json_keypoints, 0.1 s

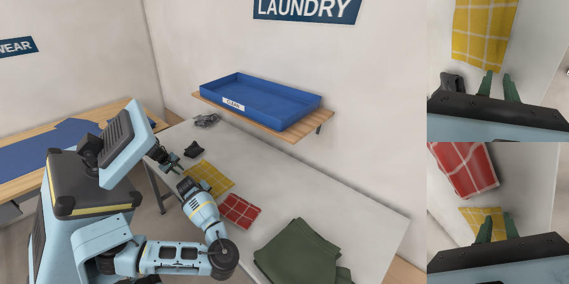R 504 -138 31, 50 10 -86, -86 0 -50, 25. L 494 120 31, 48 -10 -87, -87 -1 -48, 24. Base. Camera 156 -708 860, 47 66 -59, 79 -61 -6
{"right": {"points": [443.4, -149.8, 134.3, 523.2, -137.5, 42.7, 484.0, -137.5, 19.7]}, "left": {"points": [436.2, 131.6, 135.5, 474.9, 119.7, 20.5, 513.4, 120.3, 41.7]}, "base": [0.0, 0.0, 0.000]}

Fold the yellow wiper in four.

{"right": {"points": [441.1, -154.0, 144.9, 520.3, -137.8, 52.7, 476.8, -144.1, 28.0]}, "left": {"points": [440.2, 129.3, 146.4, 468.5, 120.9, 26.8, 518.2, 116.0, 51.9]}, "base": [0.1, 0.1, 0.000]}
